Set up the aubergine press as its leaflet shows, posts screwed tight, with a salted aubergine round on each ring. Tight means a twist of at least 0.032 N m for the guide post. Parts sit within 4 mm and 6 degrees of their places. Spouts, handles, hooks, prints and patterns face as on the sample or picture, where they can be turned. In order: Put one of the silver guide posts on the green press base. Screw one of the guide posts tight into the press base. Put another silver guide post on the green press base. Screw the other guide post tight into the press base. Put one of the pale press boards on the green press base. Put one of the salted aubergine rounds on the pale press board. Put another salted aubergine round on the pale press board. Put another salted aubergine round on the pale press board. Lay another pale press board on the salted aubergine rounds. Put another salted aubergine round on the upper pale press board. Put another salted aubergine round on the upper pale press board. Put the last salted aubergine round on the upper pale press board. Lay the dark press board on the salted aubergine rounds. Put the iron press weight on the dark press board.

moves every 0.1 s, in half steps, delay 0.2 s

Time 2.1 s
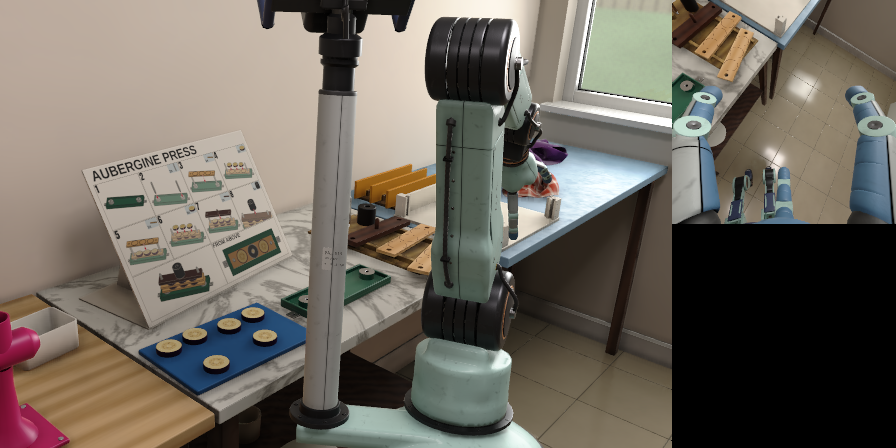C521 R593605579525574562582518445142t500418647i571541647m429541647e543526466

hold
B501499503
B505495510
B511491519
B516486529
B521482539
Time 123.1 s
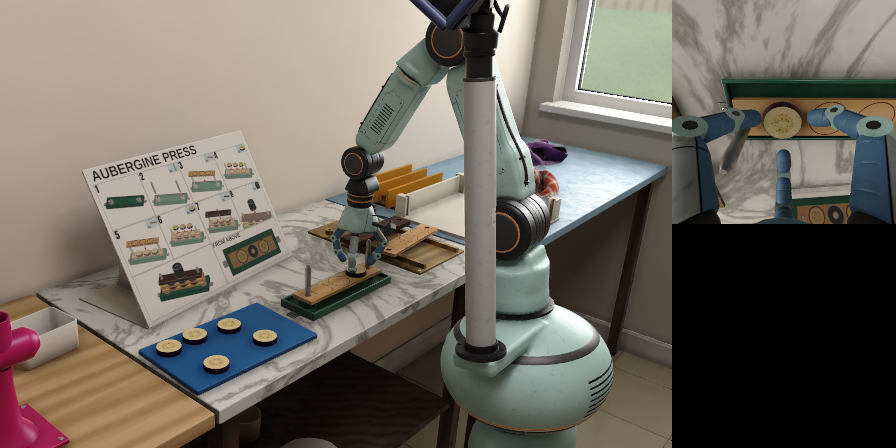C521 R520665627499600501405500468057t500464638i532518638m468518638e561532597

R463448440506500518500
R455472426507500522500
R449492418506500524500
R448500417503498520500
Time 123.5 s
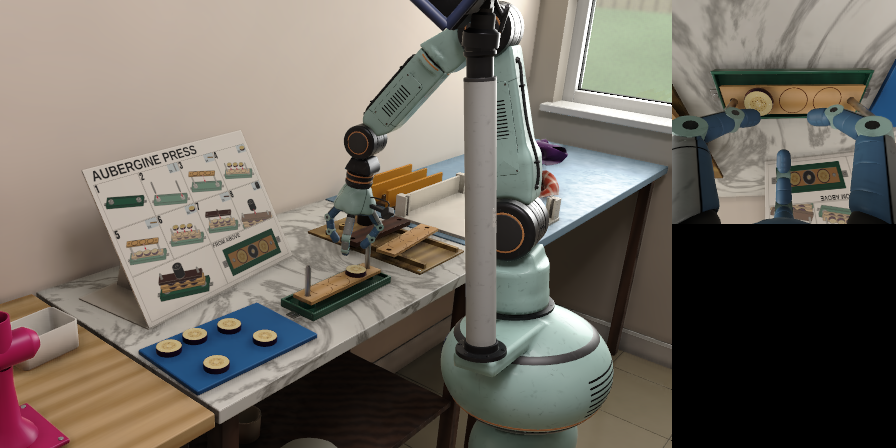C521 R513651617488599505406491467058t500463639i532518639m468518638e574527587

R446500415502498519500
R445502416498500517500
R445502416494500515500
R445502416493498513500
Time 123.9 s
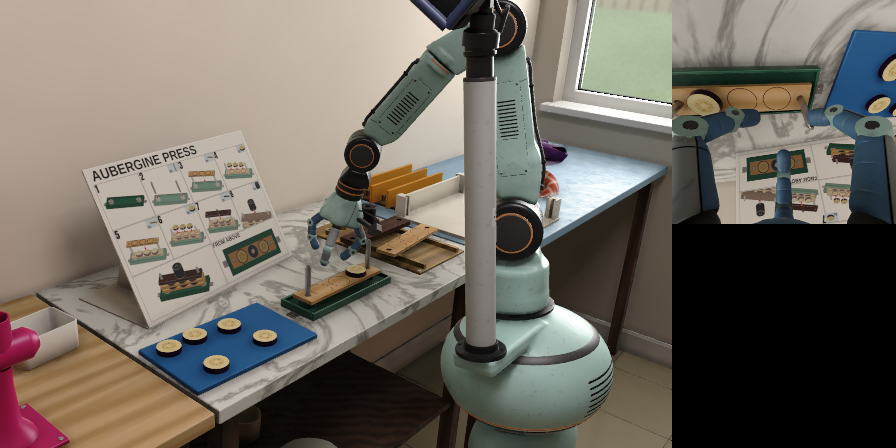C521 R501650599474596508408478466058t500463639i532518639m468518638e576526583

R444502415493498511500
R445502416492498506500
R444502415492498503500
R445504416493498501500
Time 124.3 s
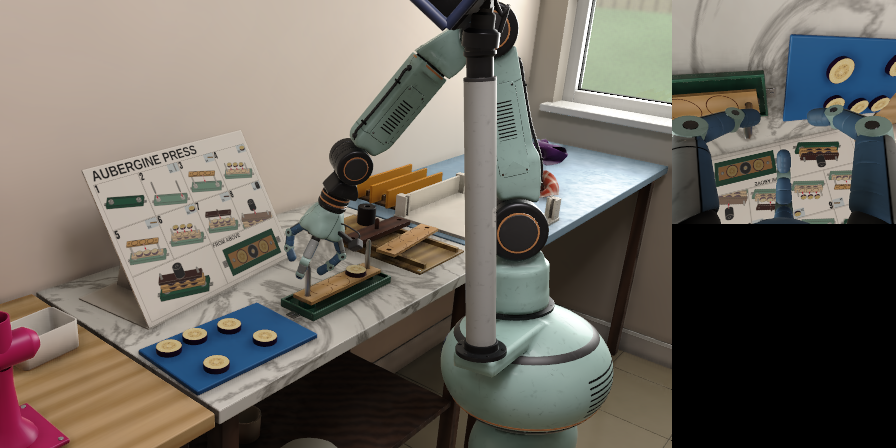C521 R489650580466594504411469467058t500463639i532518639m468518638e571527582

R446512418492498499500
R453532430493498498500
R464552447493498498500
R478556469
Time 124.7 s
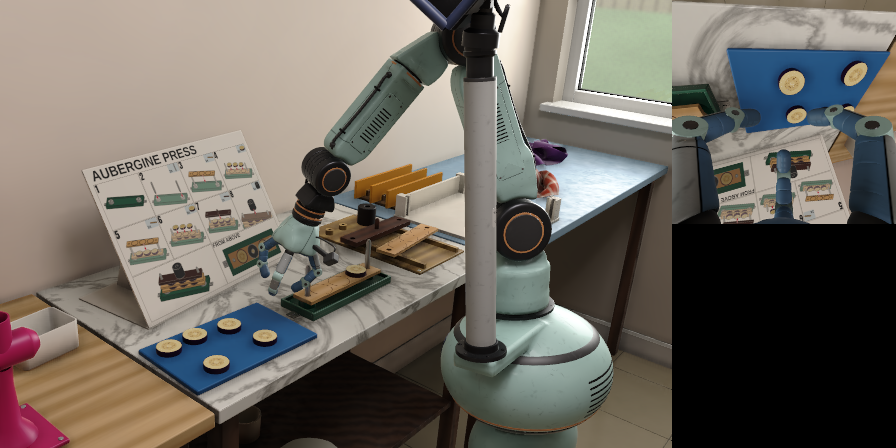C521 R477652562466594499411468468058t500463639i532518639m468518638e559530578

R491544489
R500524497
hold
hold
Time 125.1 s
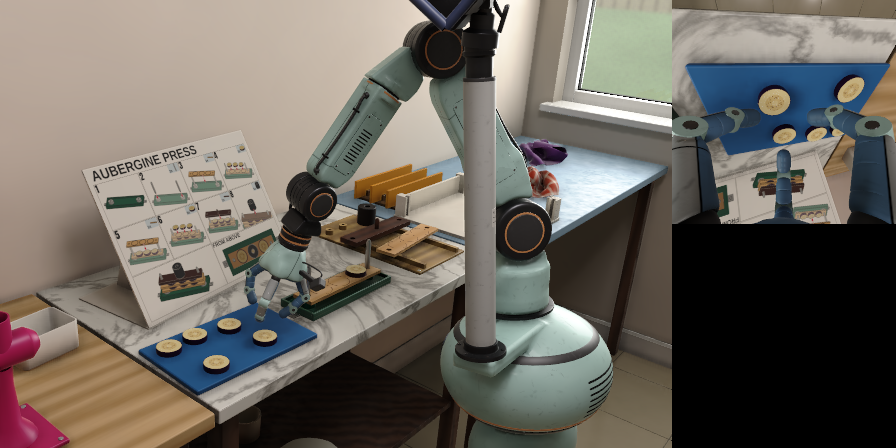C521 R473663556467594497411468468058t500463639i532518639m468518638e547535574

hold
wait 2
R498506501502500493500
R497514502502500483500
R496520501503500478500
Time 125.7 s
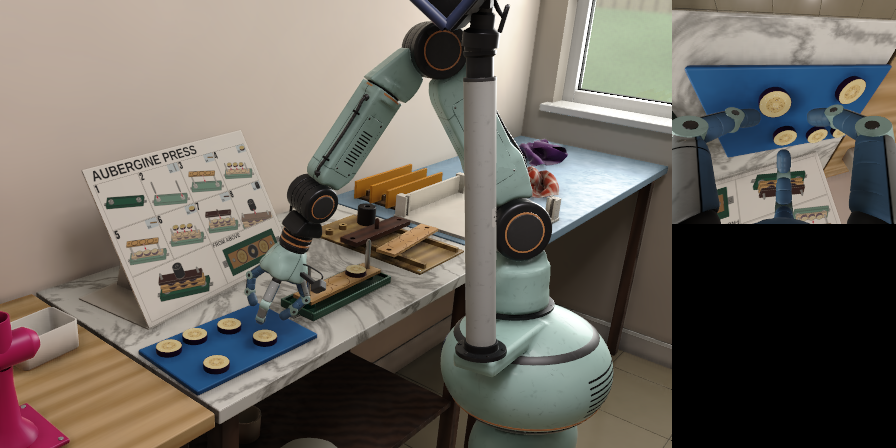C521 R473663556467594496411467468058t500463639i532518639m468518638e547536574

R496524498502500473500
R496524498503500472500
R497526500503500472500
R497528500503500478500
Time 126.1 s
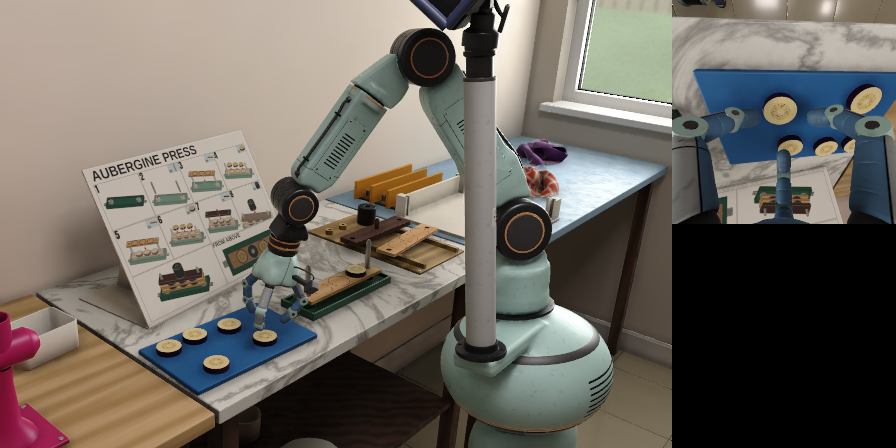C521 R473667556482598498407483467058t500463639i532518639m468518638e540540572

R497530500502500486500
R500528500499500493500
R500522500t500502498i499499498m502500498
R500514500t500504498i497498499m504498499
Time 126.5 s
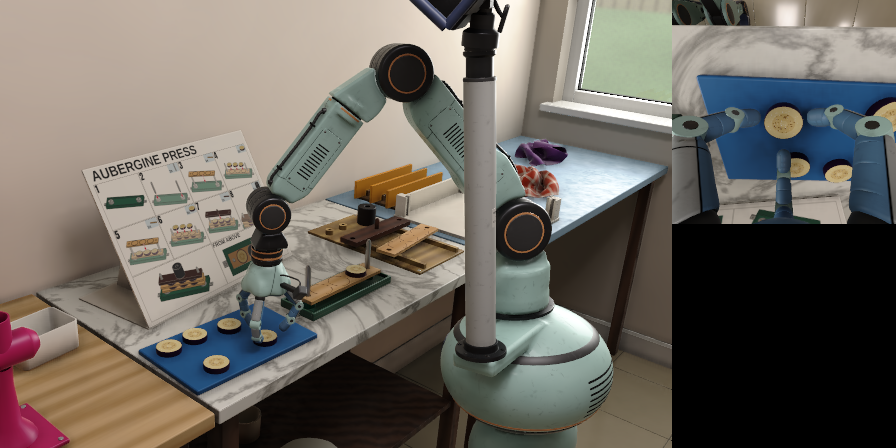C521 R473673556499600501406499467058t500463639i532518639m468518638e531547571

R500508500t500502498i498499496m502499497
R500506500t500501500i499500500m501499500
R500506500t500502500i497498499m503498499
R500506500t500501498i498499497m501499497
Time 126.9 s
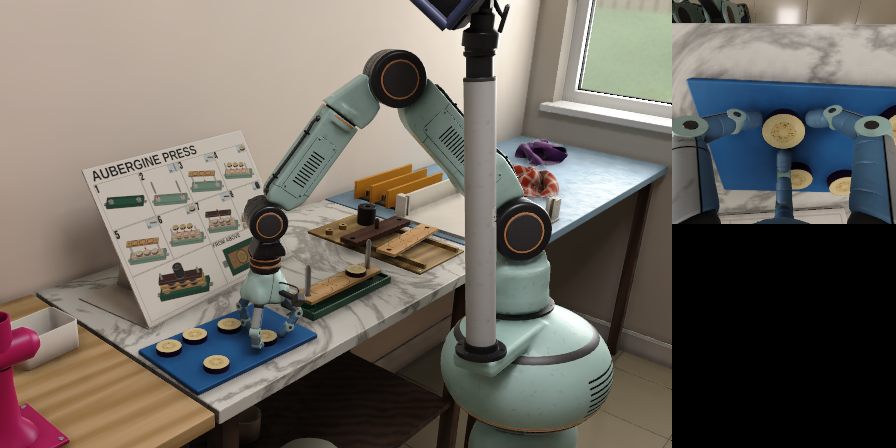C521 R473677556500600500406500467053t500466637i530517637m471517637e529549570

R500508500t500502499i499499499m501499499
Rt500502500i496498498m503498498
Rt500503500i496498498m504498498
hold
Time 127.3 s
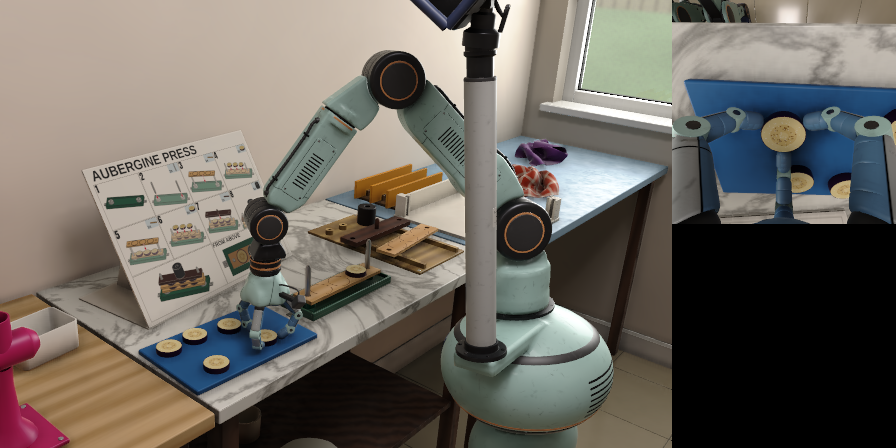C521 R473678556500600500406500467048t500467635i528516635m472516634e528549570

Rt500502499
hold
Rt500502499
R500498500
